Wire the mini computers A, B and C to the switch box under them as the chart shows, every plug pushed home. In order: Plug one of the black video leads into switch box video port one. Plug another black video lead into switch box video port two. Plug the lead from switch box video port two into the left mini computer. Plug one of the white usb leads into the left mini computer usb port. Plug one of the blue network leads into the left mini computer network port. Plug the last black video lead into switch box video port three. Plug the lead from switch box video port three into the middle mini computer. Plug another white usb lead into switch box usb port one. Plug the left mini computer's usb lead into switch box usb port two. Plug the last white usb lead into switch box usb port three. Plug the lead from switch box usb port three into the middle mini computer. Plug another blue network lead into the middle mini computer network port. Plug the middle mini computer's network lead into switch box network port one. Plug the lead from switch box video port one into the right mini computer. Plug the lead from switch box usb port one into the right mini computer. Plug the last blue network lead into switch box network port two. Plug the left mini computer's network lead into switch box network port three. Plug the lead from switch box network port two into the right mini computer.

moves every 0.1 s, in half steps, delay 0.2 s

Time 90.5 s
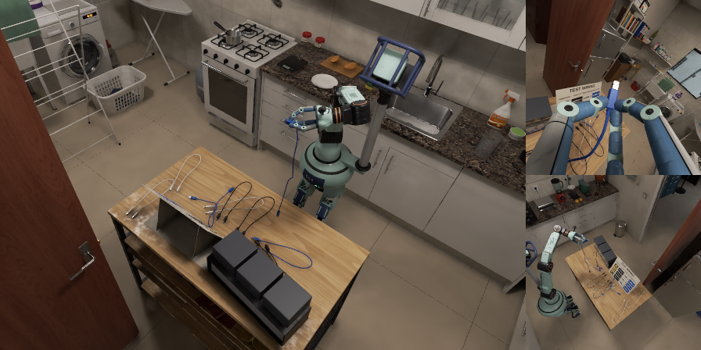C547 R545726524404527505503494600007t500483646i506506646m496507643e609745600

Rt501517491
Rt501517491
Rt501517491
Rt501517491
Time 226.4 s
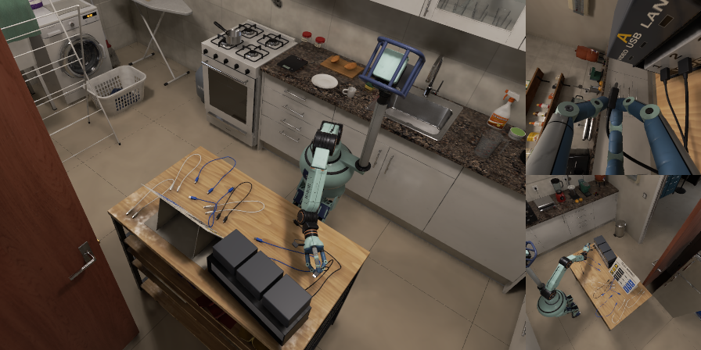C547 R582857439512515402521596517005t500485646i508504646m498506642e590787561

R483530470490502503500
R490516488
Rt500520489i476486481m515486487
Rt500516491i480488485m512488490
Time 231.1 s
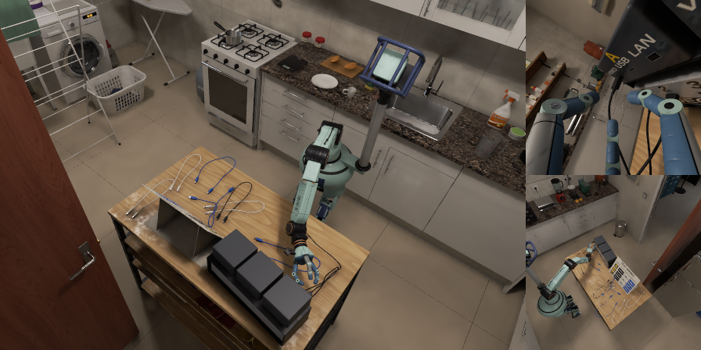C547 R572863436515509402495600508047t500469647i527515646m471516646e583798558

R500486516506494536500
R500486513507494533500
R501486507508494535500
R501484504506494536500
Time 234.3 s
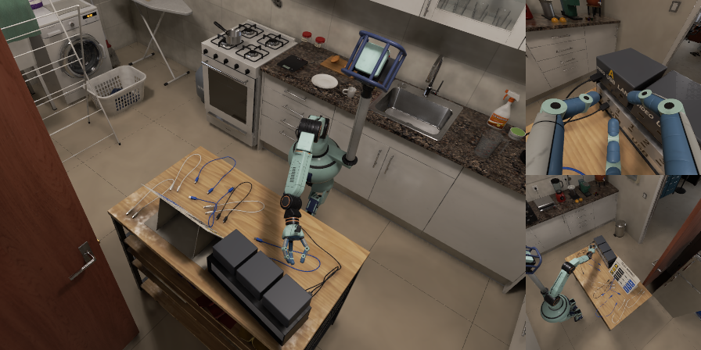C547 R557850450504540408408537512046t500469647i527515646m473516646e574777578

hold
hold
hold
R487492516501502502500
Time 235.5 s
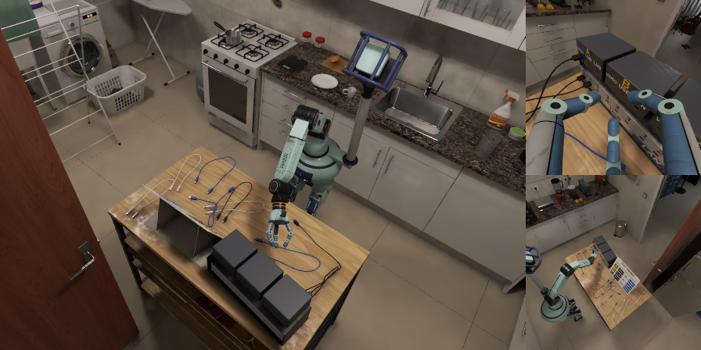C547 R538849471497546411408533520046t500469647i527515646m473516646e569767588

R430514573508506504500
R433514573508506504500
R432514574508506504500
R430516573508506504500
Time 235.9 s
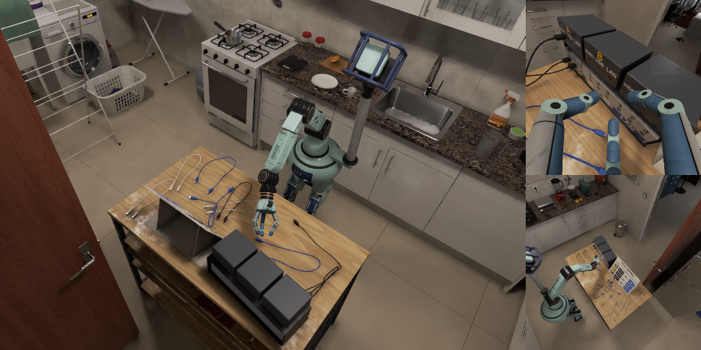C547 R523852487493551414408529525046t500469647i527515646m473516646e564763596

R432516572508506501500
R432516572508506501500
R430516573507506502500
R430516573507506502500
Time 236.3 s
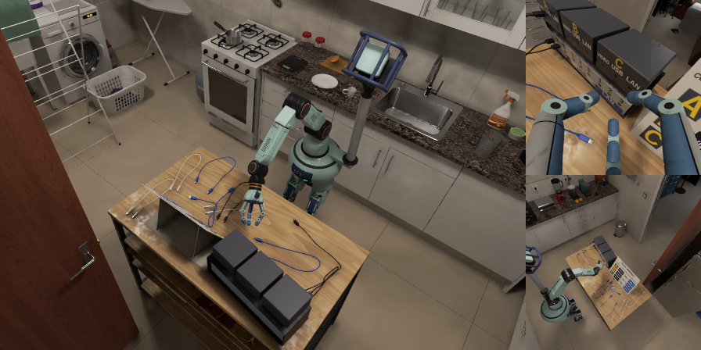C547 R508855504488555418408526531046t500469647i527515646m473516646e559762602

R430518573508506501500
R432518572508506501500
R432518572507506502500
R430518573507506502500
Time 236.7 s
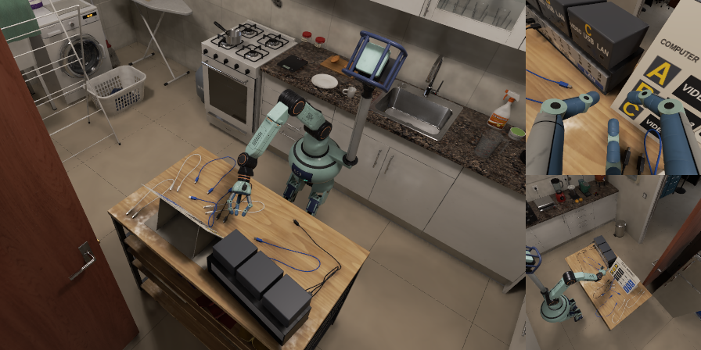C547 R493859520484559421410523536046t500469647i527515646m473516646e553762608

R430518573508504501500
R432520572508504501500
R430520573507506502500
R432520572507506502500
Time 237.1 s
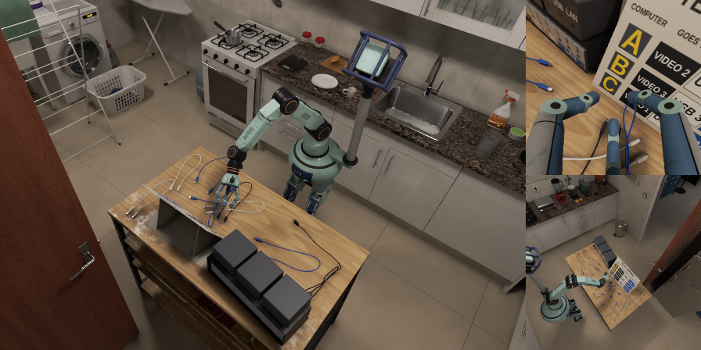C547 R477863536481563425411520540046t500469647i527515646m473516646e546764613

R430520573508504501500
R430520573510504502500
R432522572508504504500
R435522572508504504500
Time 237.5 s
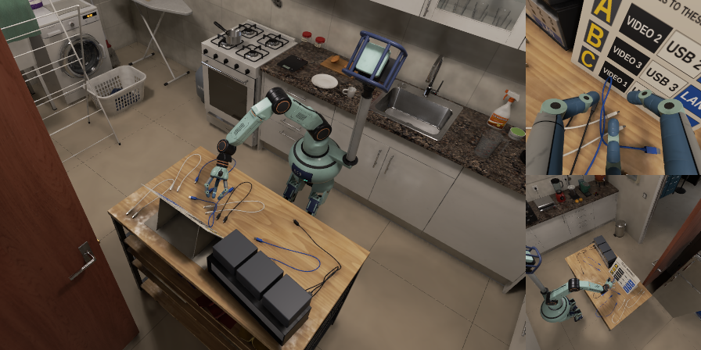C547 R462868552478567429412517544046t500469647i527515646m473516646e538768619

R432522574508504504500
R432522572508502504500
R434524570510502502500
R432524572508504504500
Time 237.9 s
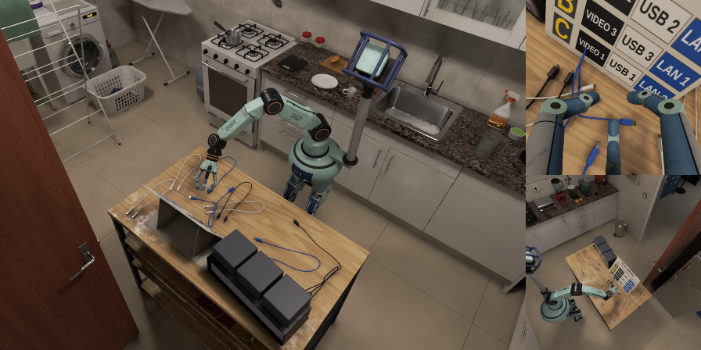C547 R447872567475570434412512547046t500469647i527515646m473516646e530773625

R434526570508504504500
R434528570509504505500
R434528567508502506500
R440528562508502506500
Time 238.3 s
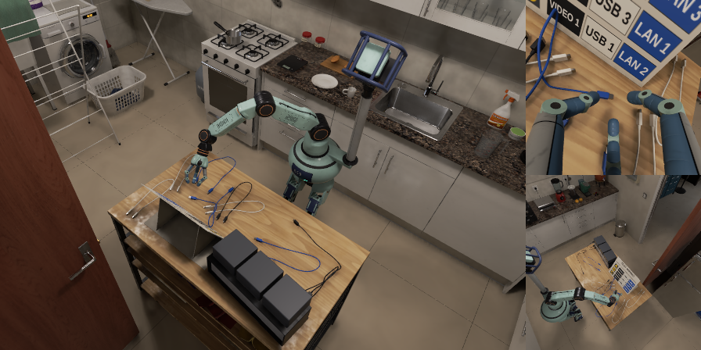C547 R432878583472574439413507549046t500469647i527515646m473516646e522782631

R448530556507504505500
R461528540504504505500
R475526526503504503500
R489514512
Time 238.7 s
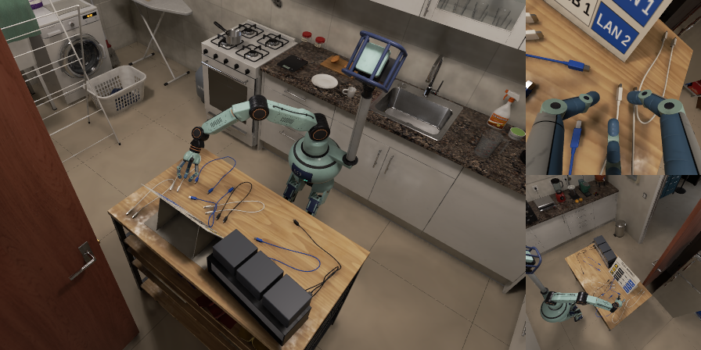C547 R420884596468576443414502550046t500469647i527515646m473516646e516792637

hold
R500500500
hold
R496502495500498500500t500505500i496498500m504498500
R484508477499494498500
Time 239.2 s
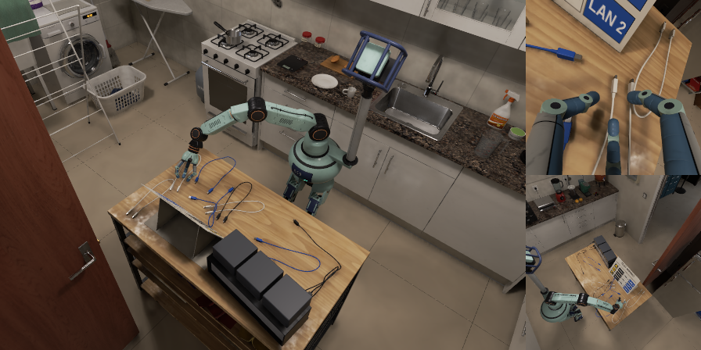C547 R417887599467576444414501552046t500469647i527515646m473516646e514796639

R470514460499490498500t500505500m504498500
R471522462497490500500t500504500i496498500m504497500
R481524474497492500500t500501500i499499500m501499500
R490528485t500506498i493496497m507496497
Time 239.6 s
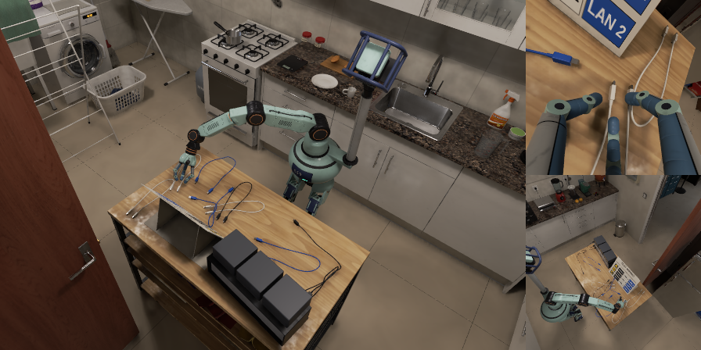C547 R414889594470576442412502548038t500474647i524513646m477514646e511804637

R495528494t500501500i498499500m502499500
R499518498t500505498i494497498m506496498
Rt500510496i489494495m512493495
Rt500498501i501501502m497501502
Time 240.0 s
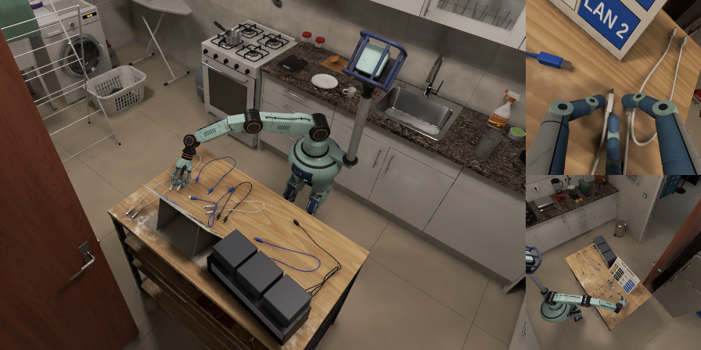C547 R411894590472575440410502545027t500479646i519511645m482511645e509815637

Ri505503503
Rm492504503
R500502500
R500506500m497502501
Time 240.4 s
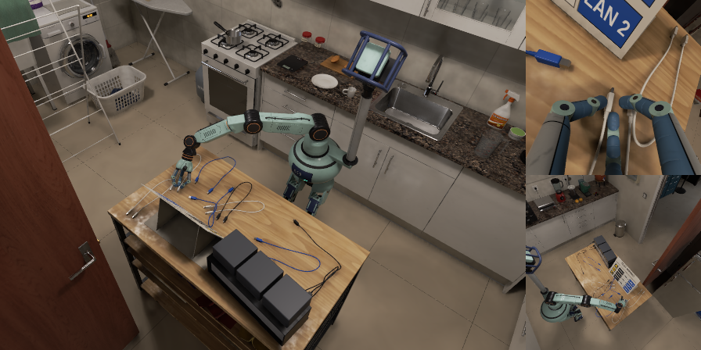C547 R411895590472575440411502545024t500479646i517510646m483509646e509815637

R500508500m496502501
Rm495503502
Rm493503503
Rm492504503
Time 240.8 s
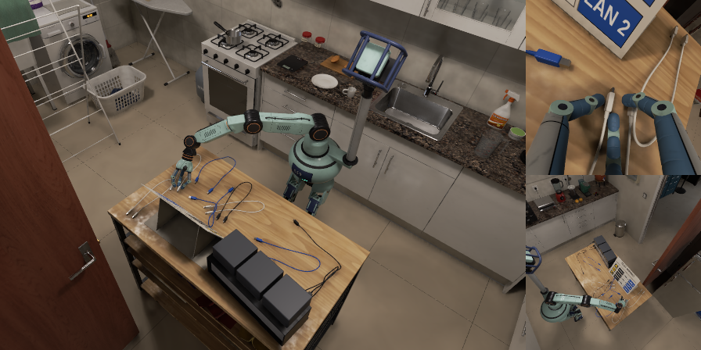C547 R411895590472575440411502545027t500477647i520511646m484510645e509815637

Rm491504503
Rt500505500i496498500m499500502
R500510500m500499502
R499512498t500505500i496498500m501499502
R499512498t500505500i496497500m500498502
R500512497500498500500t500505500i496497500m500498502
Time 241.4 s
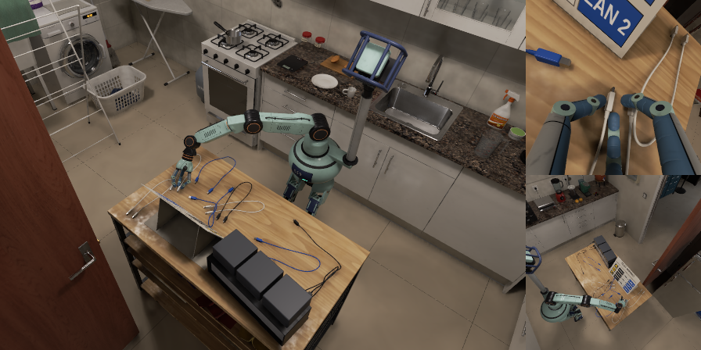C547 R411896590472575440411502545021t500481647i517510646m486509645e509815637

R500514497t500505500i496497500m500498502
Rt500500499i496498500m495500502
R499510496i496498500
Rt500502499i499500500m495499502
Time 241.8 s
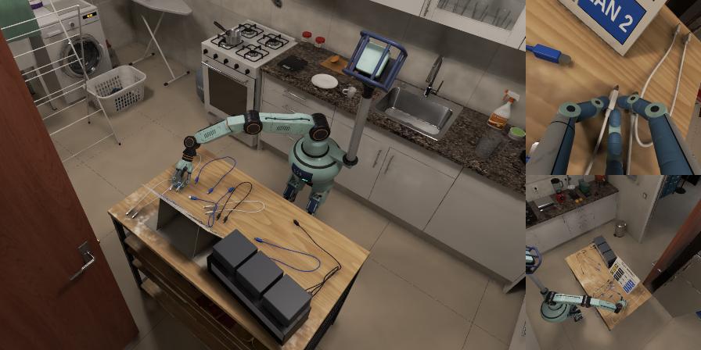C547 R411897591472575441410501544010t500485647i513507647m493507645e509816637

Rt500511496i490494494m505494497
Rt500520490i480488485m515488489
Rt500525485i473484477m522483481
Ri475484479
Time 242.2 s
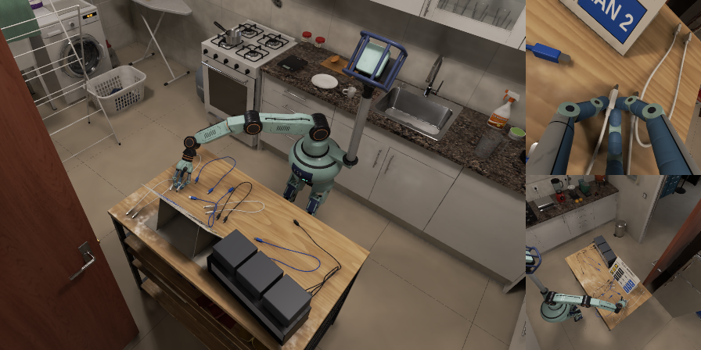C547 R411897591472576441410501544007t500485647i510506646m495507644e508816637

Rm519484483
R499502498i476485480
R499496498
R499480498
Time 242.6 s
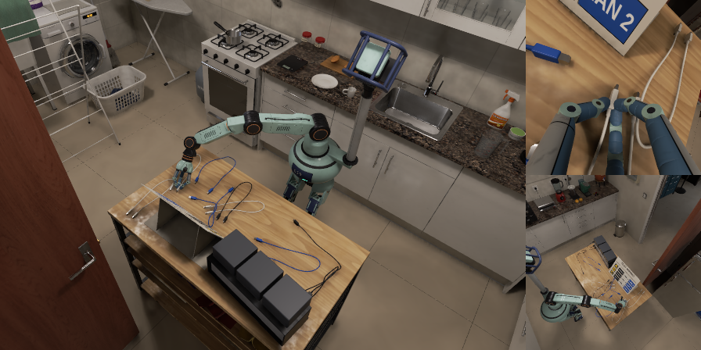C547 R411898590472575440410502544004t500487646i508505645m497506643e508817637

R499460498t500520489i482488486m513486488
R500458500t500518491i484490489m511488491
R503478500
Ri484489489m511487491
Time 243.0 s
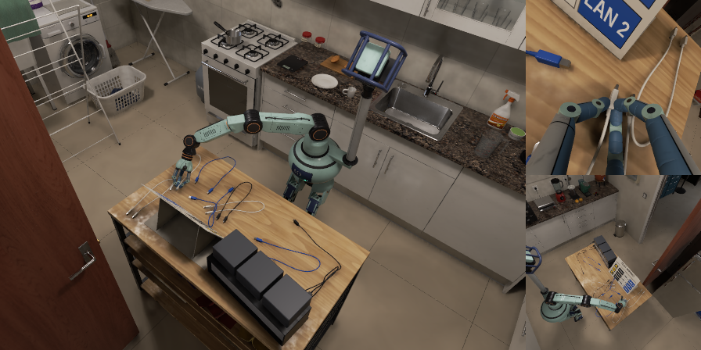C547 R411895590472575440410502544004t500487646i508505645m497506643e509814637

hold
hold
R500488500
R500474500500500503500
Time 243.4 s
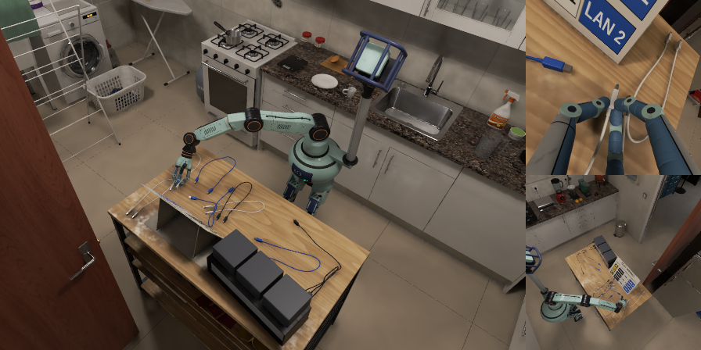C547 R411890590472575440410502544004t500487647i508505645m497506643e509812637

R500460500
R500452500500502503500
R501448502498502504500
R501446502498500504500
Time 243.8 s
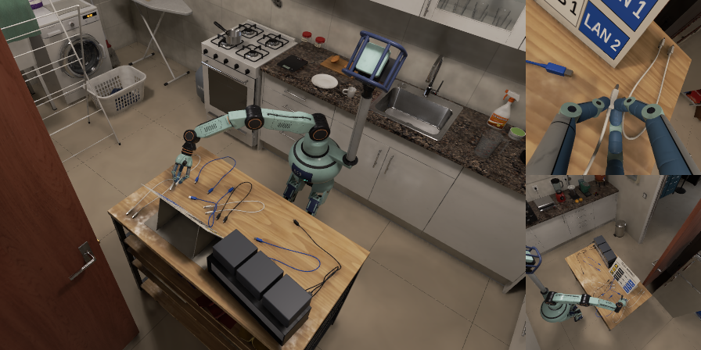C547 R411884590471575440410501544004t500486647i508505645m497506643e510808637

R500434500498502504500
R502424499497502505500
R503410500495502507500t500519489i485489489m511486490
R501400502494504505500
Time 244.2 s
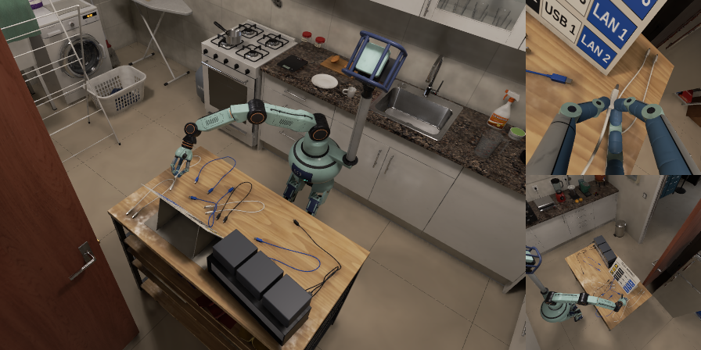C547 R411871590467573440411498546004t500486647i508505645m497506643e513798637

R503396503494506505500
R503396503491506505500
R503396503488508505500
R501396502487508506500
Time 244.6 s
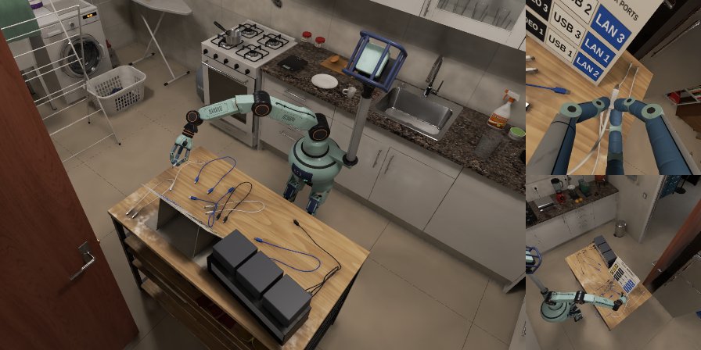C547 R412849590462568437413496549004t500487647i508505645m496506643e519786638

R501396502484508503500
R503398503483510501500
R503400503479512499500
R504400505476512499500i486488489m511485489
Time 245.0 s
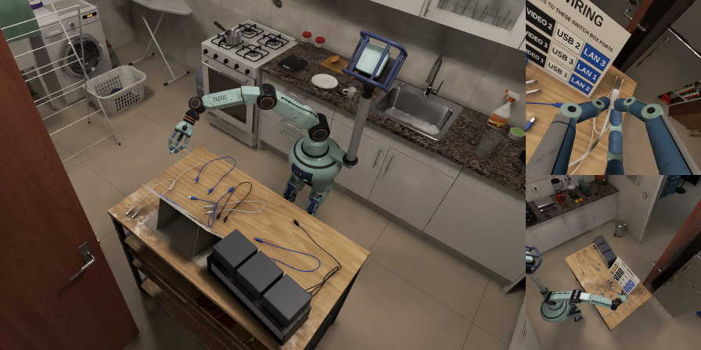C547 R412826591456560433416500555004t500487647i508505645m496506643e524776639

R502402506475512498500
R501404504472510497500
R503410503471510496500
R501410504468510493500
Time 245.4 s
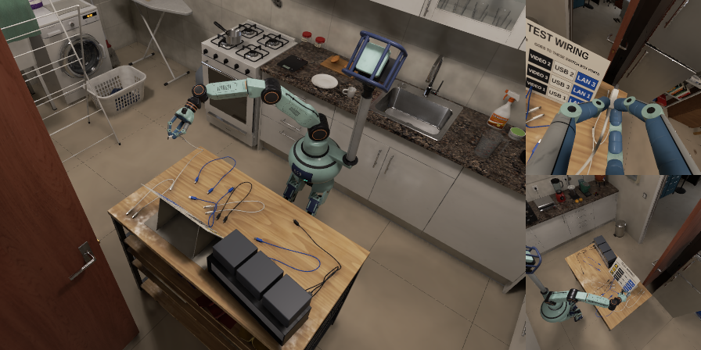C547 R412804592450548428422511561004t500486647i508505645m497506643e530769641

R502412506467510491500
R502420506467508491500t500520488i485488489m511484489
R502422506465508490500t500519489i486488490m510485490
R502426506464506488500
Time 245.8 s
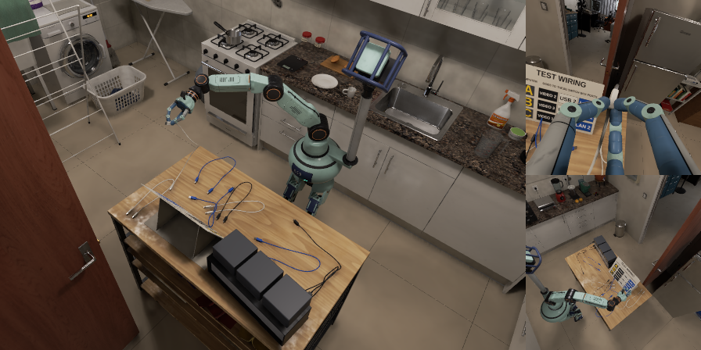C547 R412784593447533422428530562004t500486647i508505645m497506643e532766643

R504432505464504488500
R501440504466504487500t500521488i485488489m511484489
R501442504466502487500t500519489i486488490m510484490
R502446506466500487500
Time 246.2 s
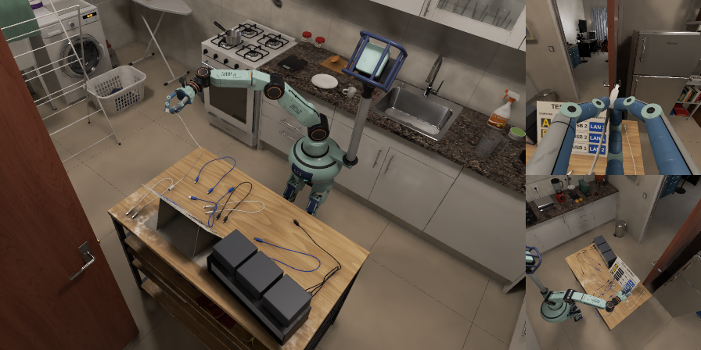C547 R413768594446517418434552554004t500486647i508505645m497506643e534765645

R502450506466500487500t500520489
R502452506466498484500
R502454506466496484500
R502456506464496485500
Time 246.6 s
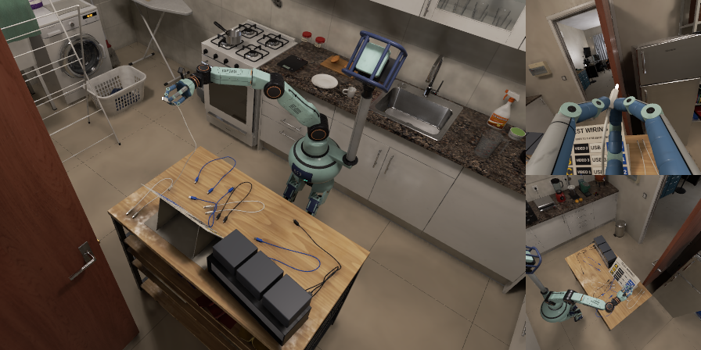C547 R413756595446502416442571539004t500486647i508505645m496506643e534765646

R502458506466494487500
R502460506467492485500
R501464507469492484500
R501466507466492484500
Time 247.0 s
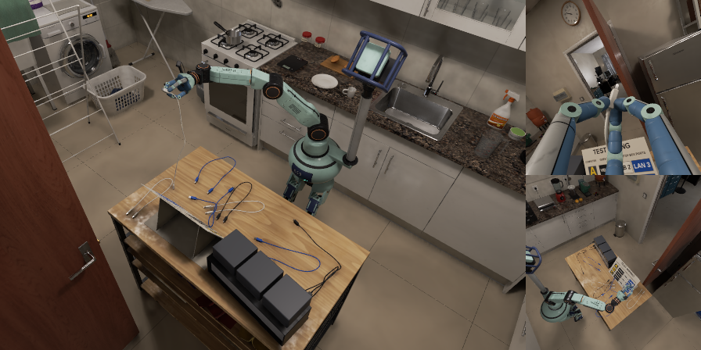C547 R414746596449486415450585517004t500486647i508505645m496506643e532766647

R504466507466490484500
R504468507467490485500t500520488i487489490m509484490
R502468509470490486500
R502472509470490486500t500519490i482490487m514488489
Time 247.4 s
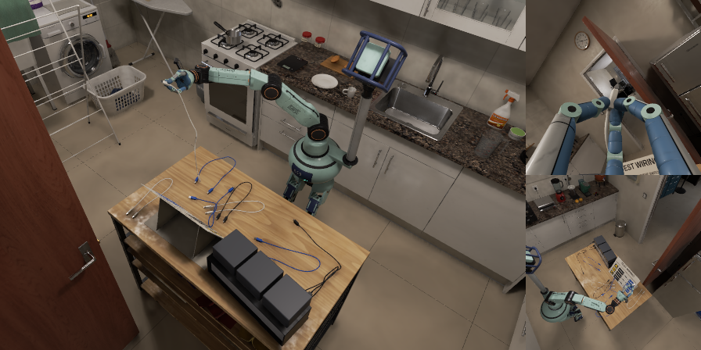C547 R414738598452472417461592492004t500486647i508505645m496506643e531767648

R503476510474490488500
R505480509478492489500
R504482507481492490500
R502484506484492493500
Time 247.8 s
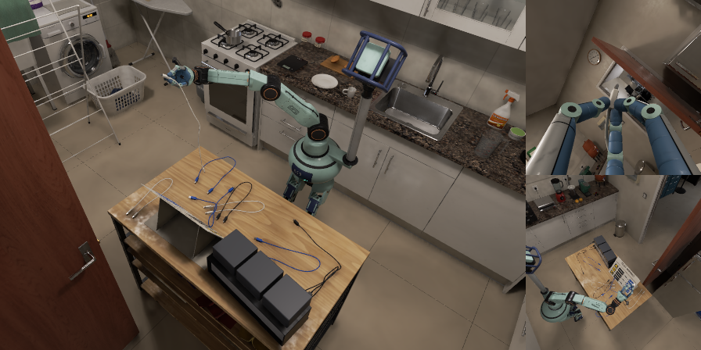C547 R415732600454460421471591470004t500487647i508505645m497507643e530768648

R501488504485494494500
R501490504486496493500
R502492506491496495500
R504492507493498498500
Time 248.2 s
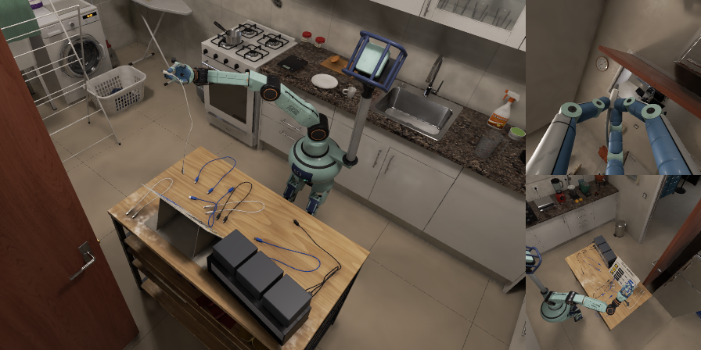C547 R415729601456453424479588458004t500487647i508505645m497507643e530769648

hold
hold
hold
hold
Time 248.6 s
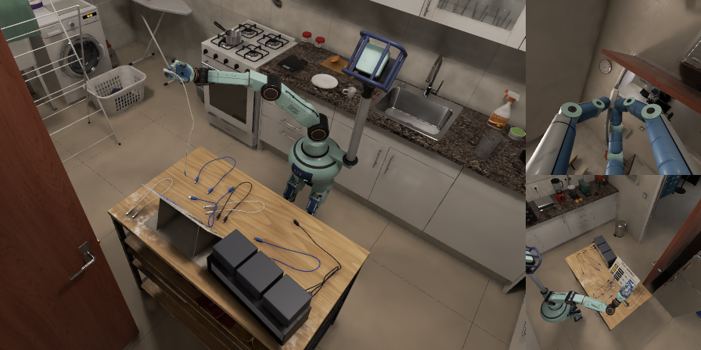C547 R416727603456451425481587454004t500487647i508505645m497507643e530768648

hold
hold
hold
hold
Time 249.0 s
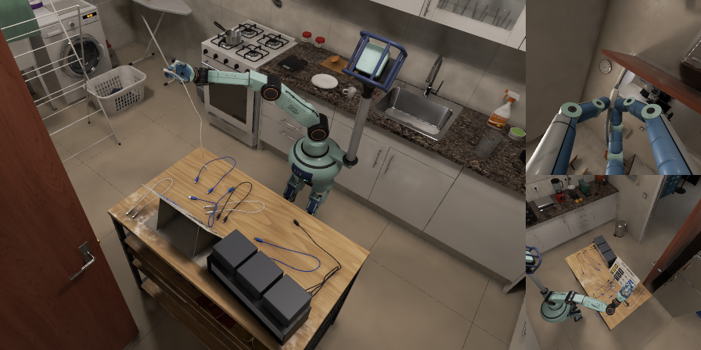C547 R416727602456451425481587454004t500487647i508505645m497507643e530768647

hold
hold
hold
hold
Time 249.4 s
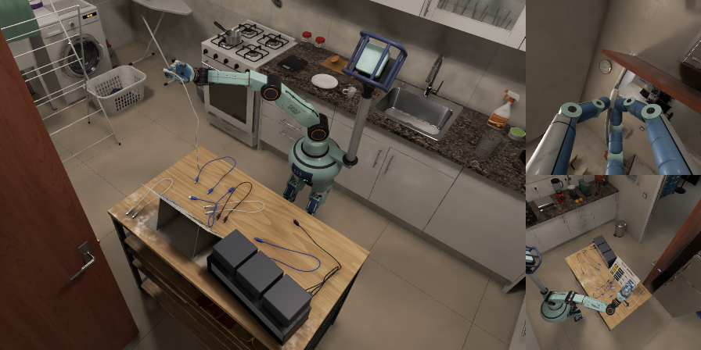C547 R416727602456451425481587454004t500487647i508505645m497507643e530768647

hold
hold
hold
hold
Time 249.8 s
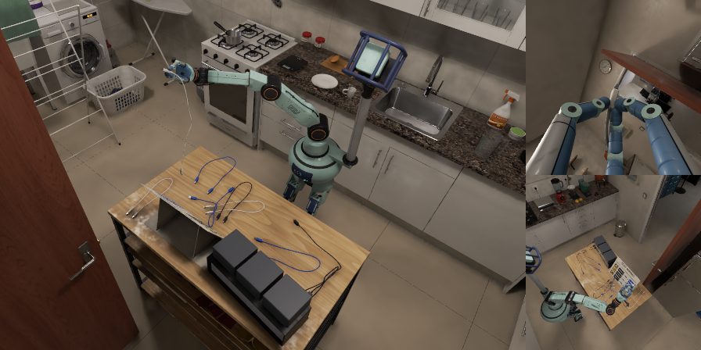C547 R416727602456451425481587454004t500487647i508505645m497507643e530768647

hold
hold
hold
hold
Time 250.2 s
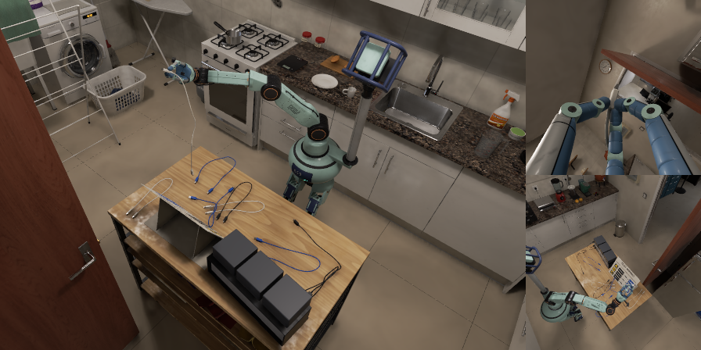C547 R416727602456451425481587454004t500487647i508505645m497507643e530768647

hold
hold
hold
hold
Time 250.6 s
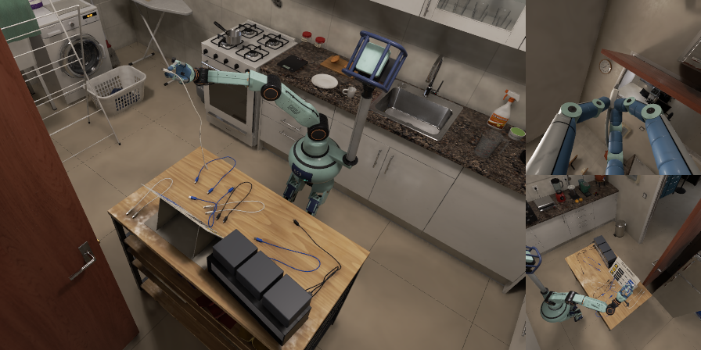C547 R416727602456451425481587454004t500487647i508505645m497507643e530768647

hold
hold
hold
hold
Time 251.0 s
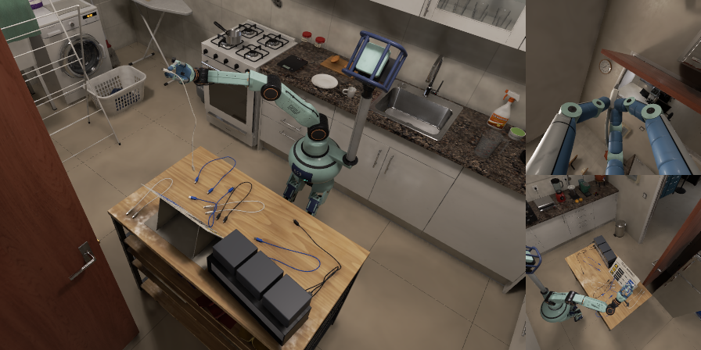C547 R416727602456451425481587454004t500487647i508505645m497507643e530768647

hold
hold
hold
hold
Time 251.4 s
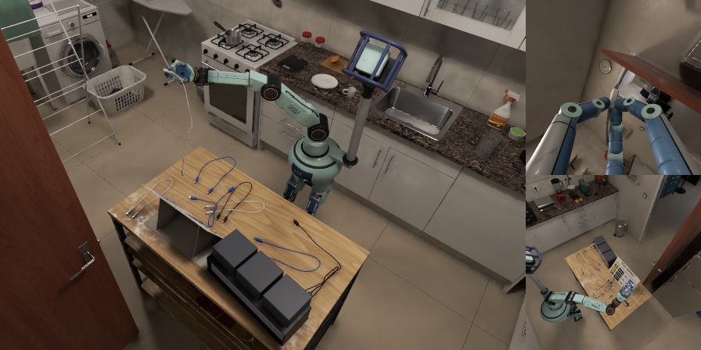C547 R416727602456451425481587454004t500487647i508505645m497507643e530768647

hold
hold
hold
hold
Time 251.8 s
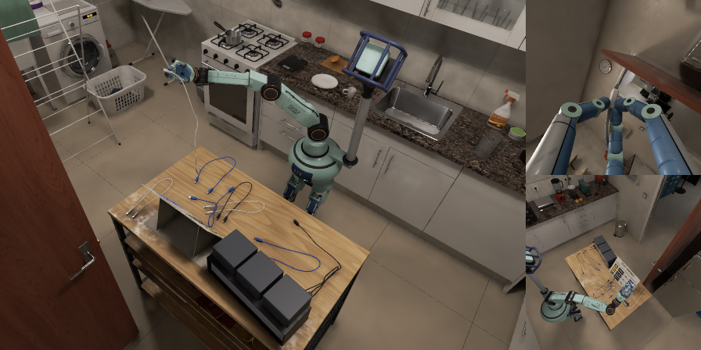C547 R416727602456451425481587454004t500487647i508505645m497507643e530768647

hold
hold
hold
hold
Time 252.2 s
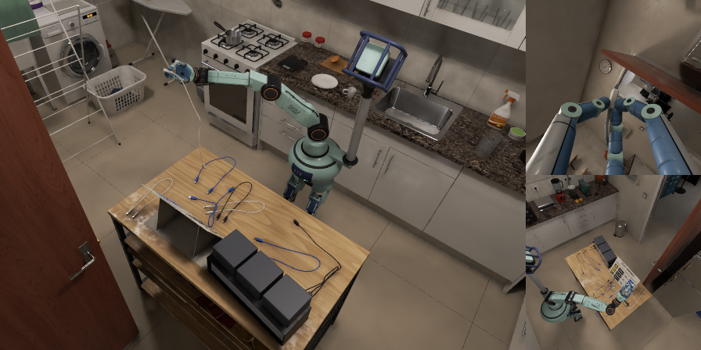C547 R416727602456451425481587454004t500487647i508505645m497507643e530768647

hold
hold
hold
hold
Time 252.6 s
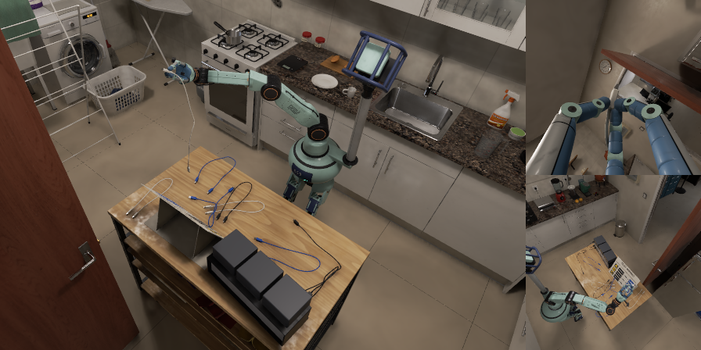C547 R416727602456451425481587454004t500487647i508505645m497507643e530768647

hold
hold
hold
hold
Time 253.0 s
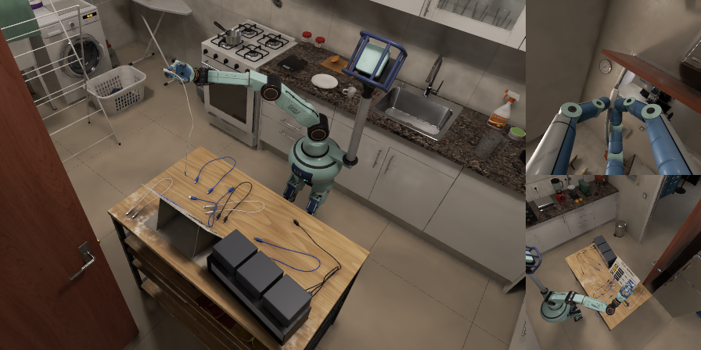C547 R416727602456451425481587454004t500487647i508505645m497507643e530768647

hold
hold
hold
hold
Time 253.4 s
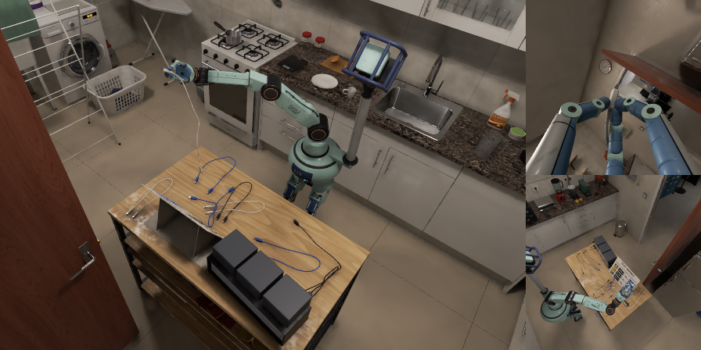C547 R416727602456451425481587454004t500487647i508505645m497507643e530768647

hold
hold
hold
hold
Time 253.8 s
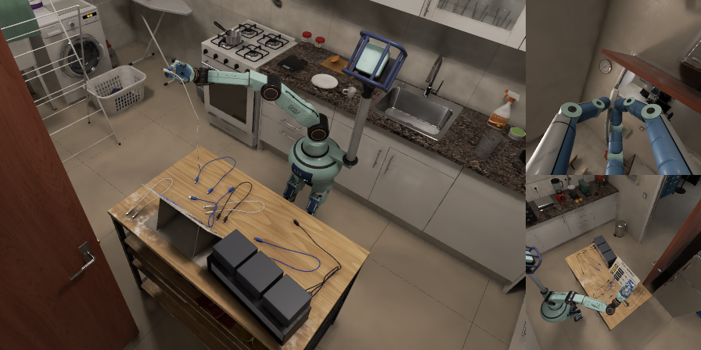C547 R416727602456451425481587454004t500487647i508505645m497507643e530768647

hold
hold
hold
hold
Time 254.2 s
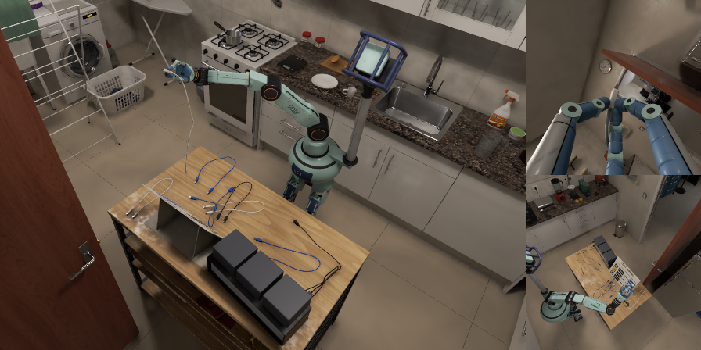C547 R416727602456451425481587454004t500487647i508505645m497507643e530768647

hold
hold
R516500494502496499500
R532500489504492499500
